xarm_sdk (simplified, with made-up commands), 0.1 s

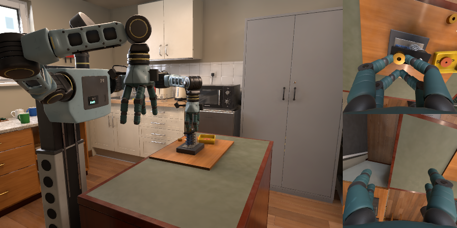R 481 -339 1144, 0 0 -100, 0 100 0, 112, tips 19 -66 131, 19 66 131, -19 66 131, -19 -66 131. L 539 146 990, 0 -1 -100, 2 100 -1, 16, tips 19 15 130, 19 -18 130, -19 -5 130, -19 5 130. Base. Camera 730 -904 1253, -27 95 -18, 96 27 -1
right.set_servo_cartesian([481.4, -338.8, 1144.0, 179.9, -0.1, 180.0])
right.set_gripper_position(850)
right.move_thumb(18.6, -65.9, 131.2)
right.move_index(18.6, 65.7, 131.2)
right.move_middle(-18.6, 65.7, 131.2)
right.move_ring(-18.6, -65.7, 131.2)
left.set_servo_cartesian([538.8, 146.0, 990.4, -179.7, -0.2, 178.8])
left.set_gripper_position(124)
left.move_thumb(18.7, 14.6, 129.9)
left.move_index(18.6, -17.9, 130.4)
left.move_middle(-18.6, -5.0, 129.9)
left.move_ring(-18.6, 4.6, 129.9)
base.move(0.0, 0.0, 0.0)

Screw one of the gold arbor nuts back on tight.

right.set_servo_cartesian([481.3, -338.6, 1144.2, 179.9, -0.1, 180.0])
left.set_servo_cartesian([536.5, 135.9, 989.9, -180.0, 0.1, 145.3])
left.set_gripper_position(10)
left.move_thumb(18.6, -6.7, 119.7)
left.move_index(18.6, 18.3, 108.7)
left.move_middle(-18.6, 25.8, 107.0)
left.move_ring(-18.6, -26.2, 107.0)
base.move(-0.2, 0.2, 0.0)
